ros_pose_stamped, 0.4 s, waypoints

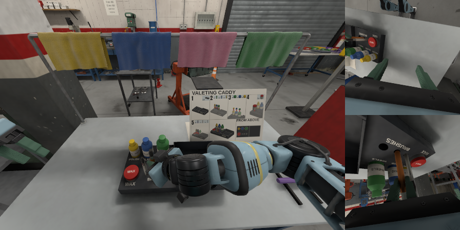R 428 56 940, 54 54 -65, -71 70 0, 16. L 417 410 1022, 1 -36 -93, 0 93 -36, 75. Base. Camera 195 -5 1336, 79 -4 -62, -5 -100 0
right_pose: {position: {x: 0.4284, y: 0.0558, z: 0.9396}, orientation: {x: -0.349, y: 0.838, z: 0.162, w: 0.387}}
right_gripper: {position: 0.0157}
left_pose: {position: {x: 0.4172, y: 0.4104, z: 1.0225}, orientation: {x: 0.001, y: 0.983, z: -0.182, w: 0.004}}
left_gripper: {position: 0.0751}
base: {forward: 0.0000, left: 0.0000, turn_left: 0.000}

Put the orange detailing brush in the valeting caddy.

right_pose: {position: {x: 0.4284, y: 0.0560, z: 0.9285}, orientation: {x: -0.348, y: 0.838, z: 0.162, w: 0.387}}
right_gripper: {position: 0.0099}
base: {forward: 0.0002, left: 0.0005, turn_left: 0.000}
